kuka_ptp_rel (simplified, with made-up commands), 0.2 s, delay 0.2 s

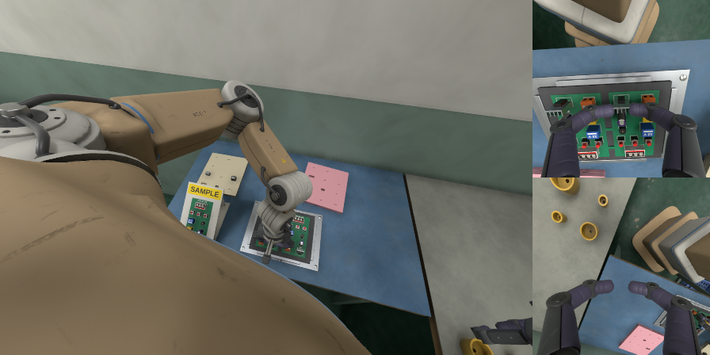R joints 109 45 -117 124 -71 3 29, 318 -293 200, 0 0 -100, -74 67 0, 18, tips 0 -18 130, 0 17 131. L joints 72 12 -118 113 -67 -29 124, 220 142 27, 0 0 -100, -43 90 0, 17, tips 0 17 129, 0 -16 129. Torso joints 597. Base. Head 40 55. Camera 71 45 656, 44 37 -82, 64 -77 0

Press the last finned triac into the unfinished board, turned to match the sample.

R: PTP_REL {A1 0.00, A2 0.04, A3 0.00, A4 0.12, A5 0.00, A6 -0.06, A7 0.07}
R: GRIP(18.0)
L: PTP_REL {A1 0.05, A2 -0.02, A3 0.03, A4 0.18, A5 -0.12, A6 -0.03, A7 0.21}
L: GRIP(1.6)
L: SET_thumb({thumb_x 0.0, thumb_y 13.0, thumb_z 8.7})
L: SET_index({index_x 0.0, index_y -20.1, index_z 15.1})
